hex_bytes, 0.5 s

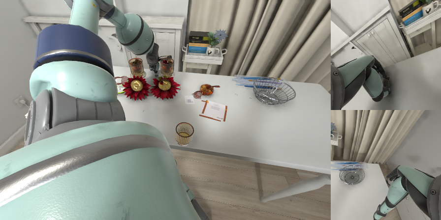R 489 109 266, 0 100 0, 82 0 57, 96, tips 15 -12 123, 21 106 124, 4 106 125, -13 107 122. L -64 461 733, -1 100 4, 14 4 -99, 0, tips 18 -34 106, 19 -56 108, 7 -44 69, -10 -40 61. Camera 456, -1 74 68, 100 1 0

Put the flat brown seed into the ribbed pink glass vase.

8008008008008008000008008008008008008008008008008008008007FF7F9772800800800FFF8008008008008008008007FF7E18007F37EE
